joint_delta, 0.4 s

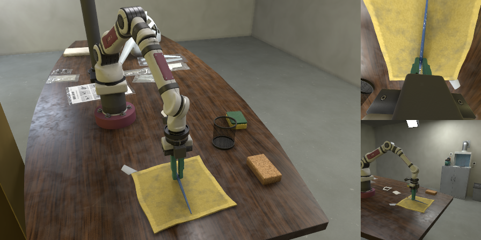R joints 72 52 82 -13 54 3, 153 -447 30, 1 2 -100, -100 0 -1, 8. Camera -9 -1053 603, 23 82 -52, 96 -27 0

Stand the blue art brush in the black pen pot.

R470461437510735471497
